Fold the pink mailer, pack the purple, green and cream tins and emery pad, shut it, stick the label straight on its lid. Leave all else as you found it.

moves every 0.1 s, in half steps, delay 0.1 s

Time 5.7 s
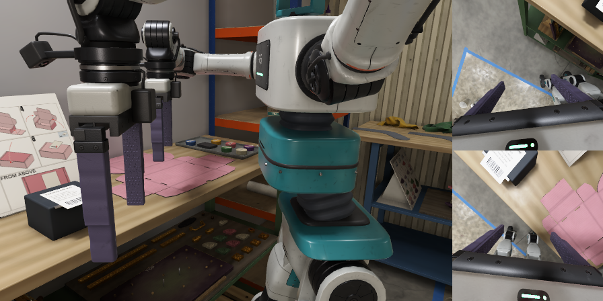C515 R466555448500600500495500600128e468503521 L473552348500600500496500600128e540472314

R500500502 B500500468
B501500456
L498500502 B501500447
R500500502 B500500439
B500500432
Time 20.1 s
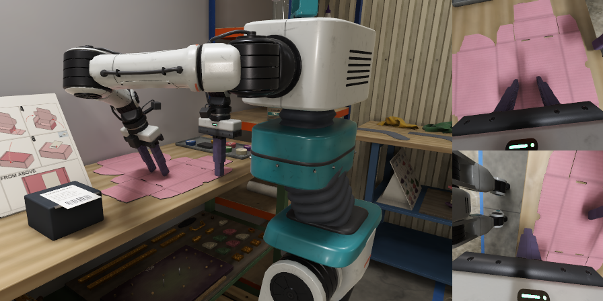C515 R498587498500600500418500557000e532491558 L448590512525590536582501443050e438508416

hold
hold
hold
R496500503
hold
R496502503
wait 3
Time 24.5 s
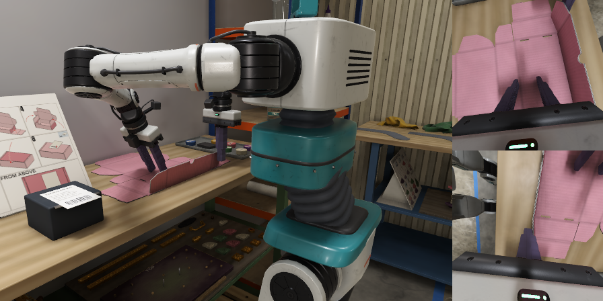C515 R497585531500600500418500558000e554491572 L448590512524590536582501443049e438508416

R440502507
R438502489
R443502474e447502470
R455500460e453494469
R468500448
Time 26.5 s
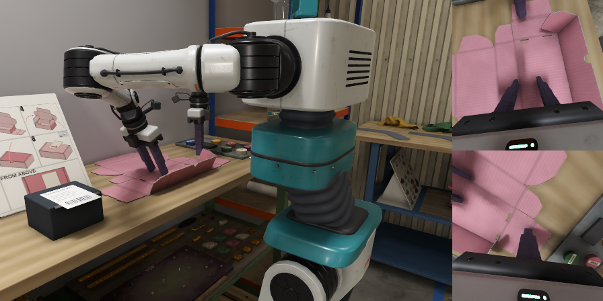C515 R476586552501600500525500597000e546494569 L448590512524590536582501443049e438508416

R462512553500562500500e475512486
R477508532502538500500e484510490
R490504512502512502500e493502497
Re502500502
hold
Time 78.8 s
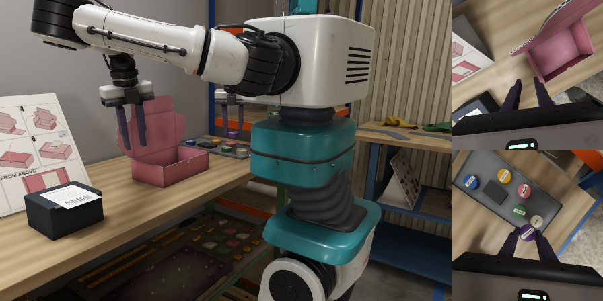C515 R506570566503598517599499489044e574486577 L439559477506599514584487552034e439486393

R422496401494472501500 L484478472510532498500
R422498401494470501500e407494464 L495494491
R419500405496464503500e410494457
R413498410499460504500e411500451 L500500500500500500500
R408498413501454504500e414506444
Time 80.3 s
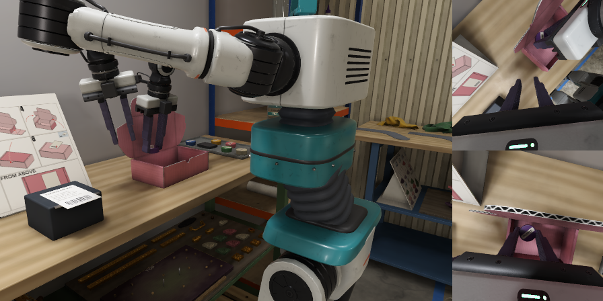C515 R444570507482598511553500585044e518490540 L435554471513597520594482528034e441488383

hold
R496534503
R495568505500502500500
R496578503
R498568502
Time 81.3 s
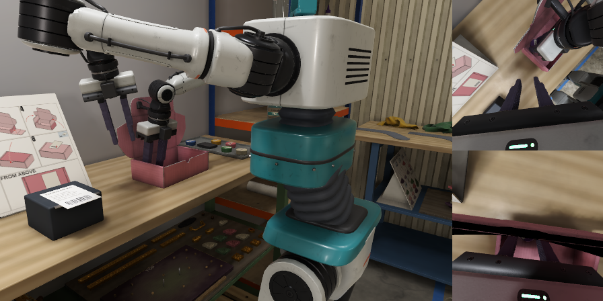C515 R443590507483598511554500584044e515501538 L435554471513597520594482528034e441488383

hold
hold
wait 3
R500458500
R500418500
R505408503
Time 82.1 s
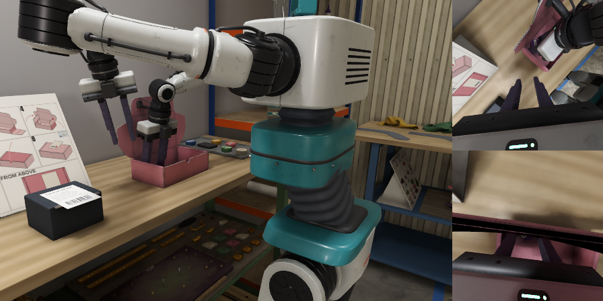C515 R443586507483598511554500584052e516499539 L435554471513597520594482528034e441488383

R512422514500500500507e517450518
R533450545500498498500
R556480576500496498500
R569498594
R572504600500498498500e579494581
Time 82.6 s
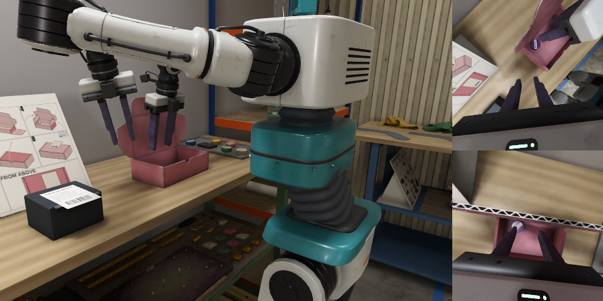C515 R451569517483598511553500585059e524489549 L435554471513597521594482528034e441488383

R574506600500496498500e584494572
R574506598500496498500e589498565
R574508598e592502557
R576510599e593506548
R576512599500502498500e596510542
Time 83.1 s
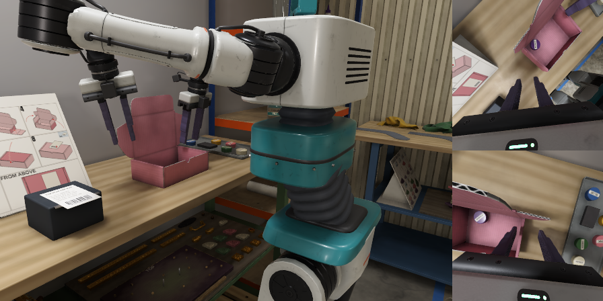C515 R471571544482598510550500586059e549488570 L435554471513597521594482528034e441488383

R574512598500504500500e592512532
R574516598502506500500e591512524
R576518598502508500500e586516517
R576518596500510500500e585514511
R571518590500508500500
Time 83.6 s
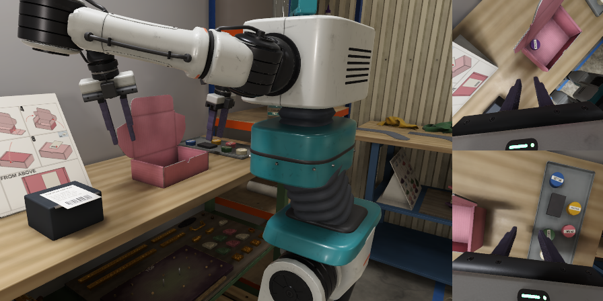C515 R492575572483598511554500584059e576492578 L435554471513597521594482528034e441488383

R543510556
R515504518502502498500
hold
hold
hold
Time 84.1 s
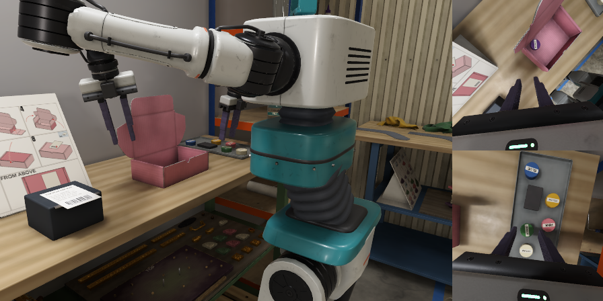C515 R502577584483598512557500582059e586494579 L435554471513597521594482528034e441488383

hold
R498528500
R498556500
R500560502
R500546500
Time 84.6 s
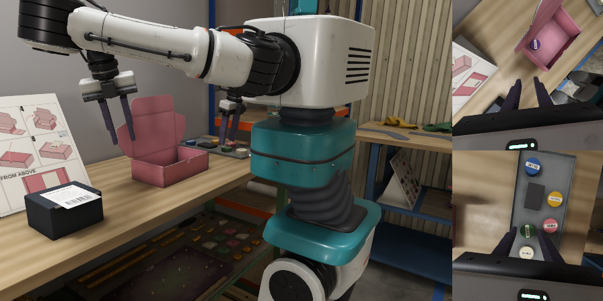C515 R502583584484598512557500582059e585496579 L435554471513597520594482528034e441488383

R500524500
R500508500
hold
R500500500500500500480
hold
hold
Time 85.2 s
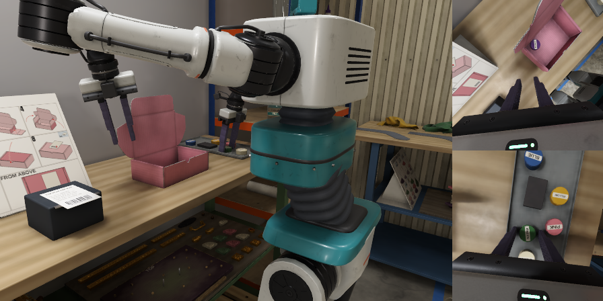C515 R502589585484598512557500582059e584498579 L435554471513597520594482528034e441488383

hold
hold
hold
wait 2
R500460500
R500422498e516470498
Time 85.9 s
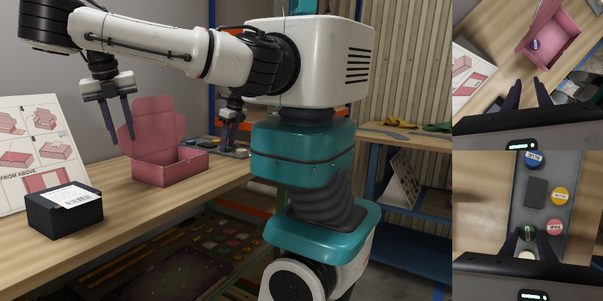C515 R502589584484598512557500582044e583498579 L435554471513597520594482528034e441488383

R494414487e508466497
R486430472498504498500e491474497
R466456440495508495500e457476497
R452478410495510493500e422476492
R444488397495510493500e407482486
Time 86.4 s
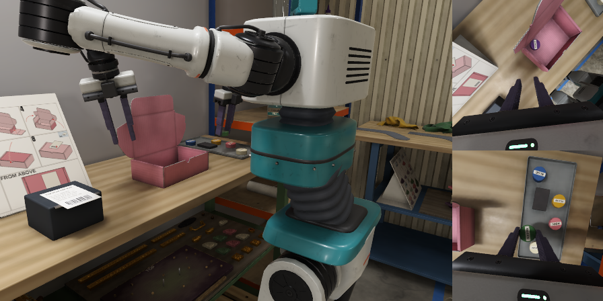C515 R496571575486598510561500580044e581491579 L435554471512597520594482528034e441488383

R443492393493510495500e408484480
R443494393493512495500e405486472
R441492396493512495500e406488466
R440494398495508495500
R434496403
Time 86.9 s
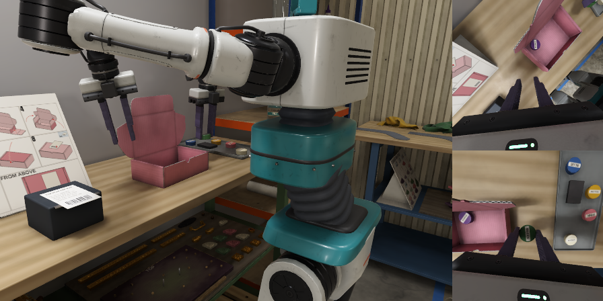C515 R480568546493600506569500573044e555486572 L435554471512597520594482528034e441488383

R424500413501494504500
R413504424504484510500e420502444
R403508434508476513500e426504439
R404510444513472516500e434510439
R439506469508480511500e464510465
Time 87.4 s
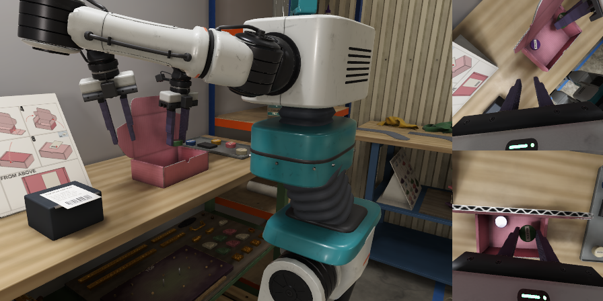C515 R457569523487599509559500581044e531487556 L435554471512597520594482528034e441488383

R479500493503492506500e490500489
hold
hold
hold
R500500500
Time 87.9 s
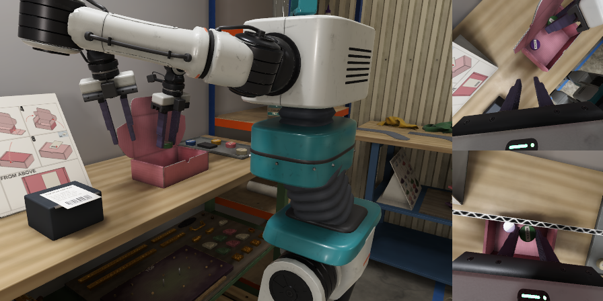C515 R452570521483598511554500584044e526488552 L435554471513597520594482528034e441488383

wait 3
R502500502
hold
R500500500
hold
hold
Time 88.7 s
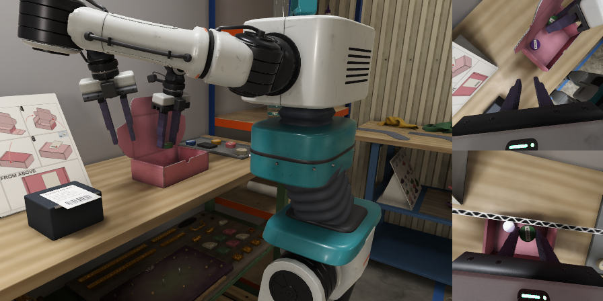C515 R452570521483598511554500584044e527488552 L435554471513597520594482528034e441488383

R500534500
R498568500
R498576500
R500568502
R500552500
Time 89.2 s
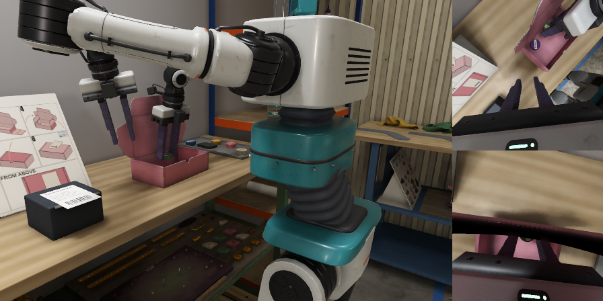C515 R452581521483598511554500584044e525494551 L435554471513597520594482528034e441488383

R500536500500500500510e495512495
R500518500500500500508e497500496
hold
hold
hold
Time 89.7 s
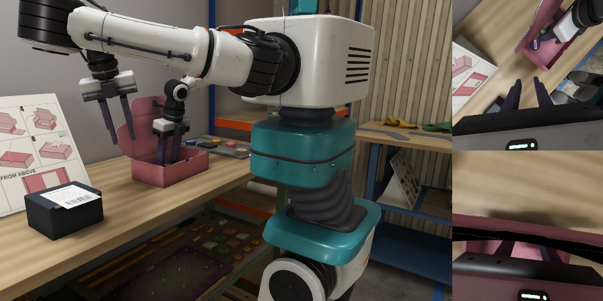C515 R452590521483598511554500584052e524498551 L435554471513597521594482528034e441488383

hold
R500458500
R502418502
R507406505
R516420514502504502507
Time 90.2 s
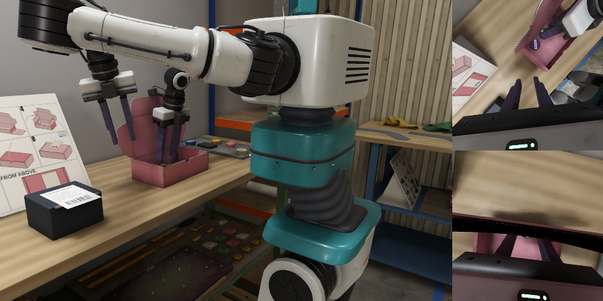C515 R452578521483598511554500584052e525494552 L435554471513597520594482528034e441488383

R544452538505510505500e546456535
R575484563507514509500
R591500579507518509500
R596506582507518509500
R596510582507514507500e600496555
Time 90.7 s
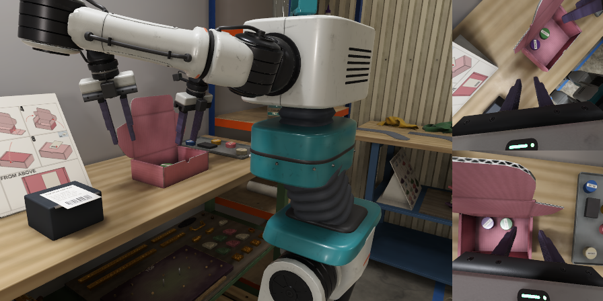C515 R467570534478596518562500578059e541484564 L435554471513597521594482528034e441488383

R598512582505508503500e609496548
R596512582500502498500
R596514582497496494500
R596518582495490491500
R597520580492488487500e621524512
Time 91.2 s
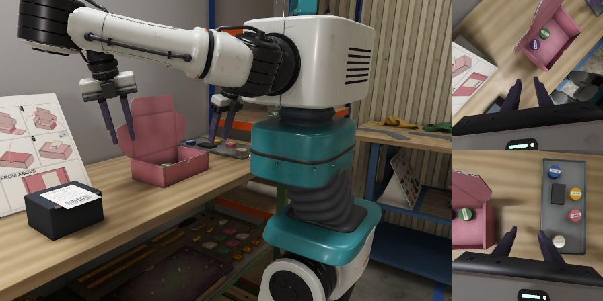C515 R496573559476595520565500576059e573486577 L435554471513597521594482528034e441488383

R597518580492488487500e615524500
R589516575492488489500e600526493
R556512546495492493500e560516493
R519504515
hold
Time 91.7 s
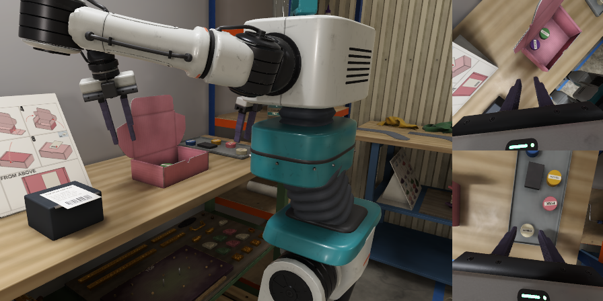C515 R517577576482598511557501582059e601493577 L435554471513597520594482528034e441488383

hold
hold
hold
R498528500
R500556500e486524504
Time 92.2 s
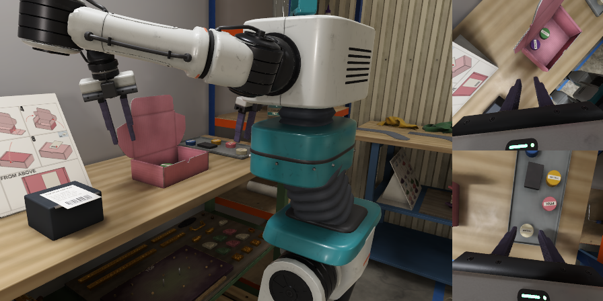C515 R517578576483598512558500582059e601493577 L435554471513597520594482528034e441488383

R500560500e493528505
R500546500e490518504
R500524500
hold
R500500500
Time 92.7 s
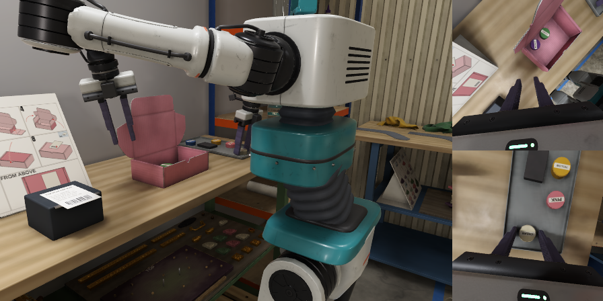C515 R517589576483598512558500582059e598497578 L435554471513597520594482528034e441488383

R500500500500500500480
hold
hold
hold
hold
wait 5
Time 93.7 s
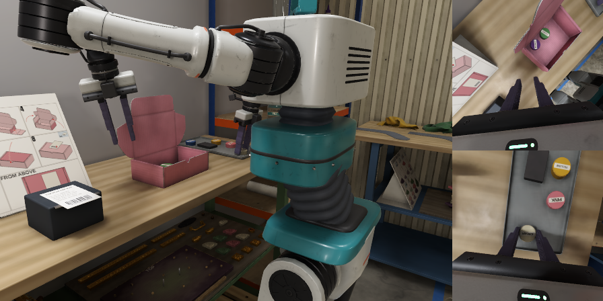C515 R517589576483598512558500582044e598497578 L435554471513597520594482528034e441488383

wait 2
R500460500
R500422498
R492416489500502500500
R480430473500508500500
R453458447500516500500e438468506
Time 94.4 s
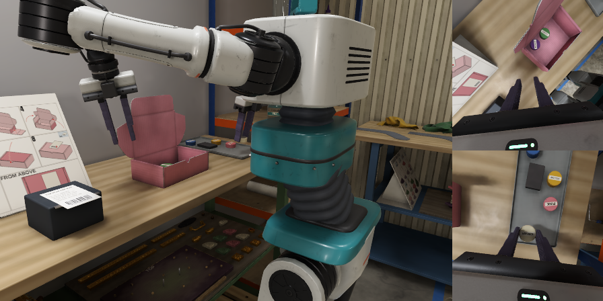C515 R516576575483598512558500581044e600495577 L435554471513597521594482528034e441488383

R433484421500524500500e398466506
R423494409502526500500e376468499
R422496405500526500500e371472488
R422498405498526502500e373478475
R422498405498524502500
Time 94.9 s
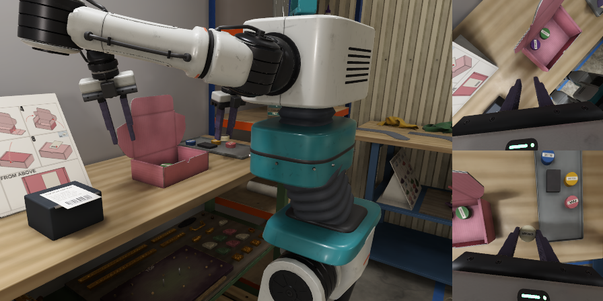C515 R497570552487598517576499565044e573486577 L435554471512597520594482528034e441488383

R422498405500516502500
R422498405500504502500
R421498407498490502500e404498442
R423498407498478500500e414500439
R423498407498470500500e424508439
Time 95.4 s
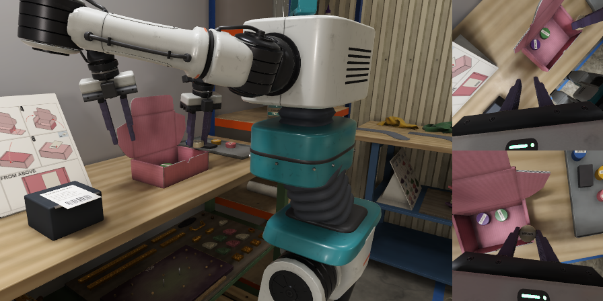C515 R475570526487598517578499562044e541484563 L435554471512597520594482528034e441488383

R423500407498464502500e432512438
R421500407498462502500e435514431
R426500414498464500500e443516432
R455500446500478500500
R485500484500492502500
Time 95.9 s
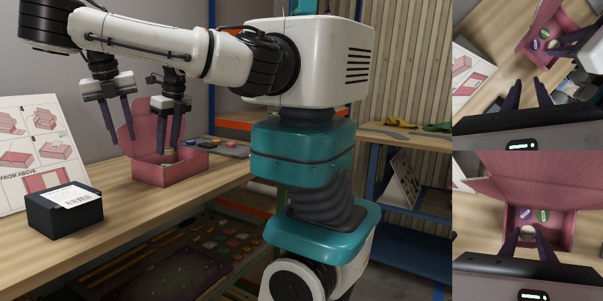C515 R455570501484598511555499583044e521487544 L435554471512597520594482528034e441488383

R498498502
hold
hold
hold
R500534502
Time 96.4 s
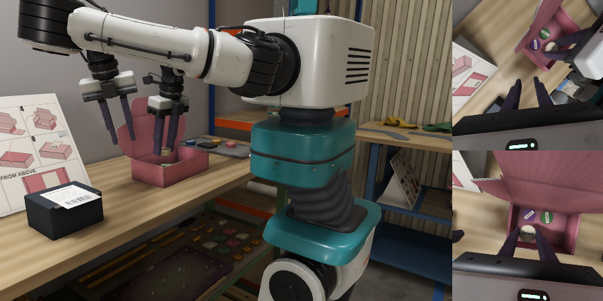C515 R454570500483598511554500584044e520488543 L435554471513597521594482528034e441488383

R500568502
R500576500
R500566500
R502552498
R500536500500500500510e497514496
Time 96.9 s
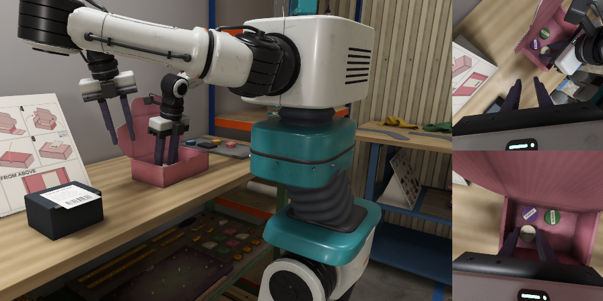C515 R454586500483598511554500584044e518496542 L435554471513597520594482528034e441488383

R500518500500500500508
hold
hold
hold
hold
R500460500
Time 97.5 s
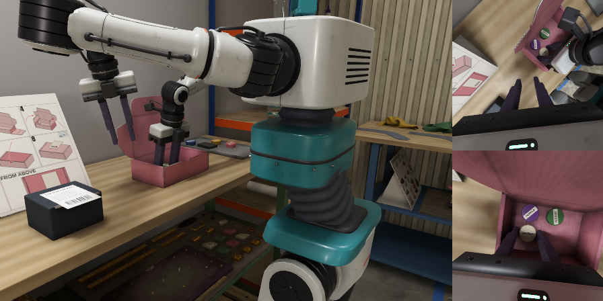C515 R454590500483598511554500584052e517499541 L435554471513597520594482528034e441488383

R500420502
R503408506500504500500
R508418515500508500537e516450512
R526446549500524500500e531456532
R547474582500540500500
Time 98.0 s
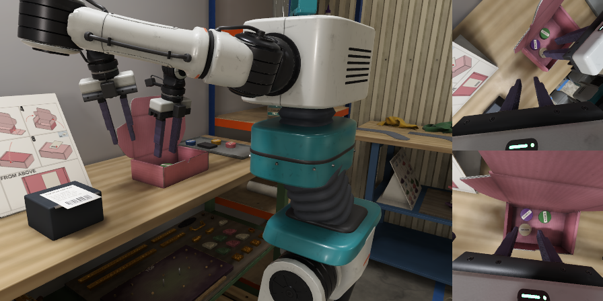C515 R456570503483598512558500581052e520489544 L435554471513597521594482528034e441488383

R558490600502550500500
R559494606502554500500
R559496608502554500500e563488555
R561498608500552500500e564486549
R561496608500554500500
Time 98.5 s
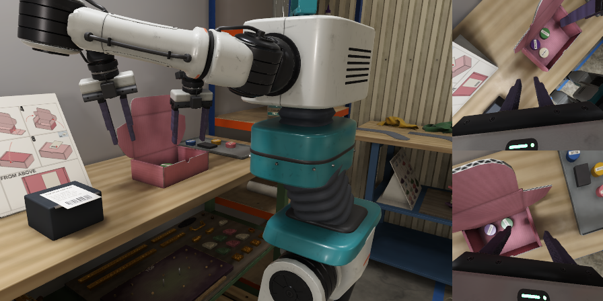C515 R470568528489598519587500549089e536484560 L435554471513597521594482528034e441488383

R559496608502554500500
R547496610502554498500
R534498612502556498500
R516506617502556500500e522508513
R501514621500556500500e503516506
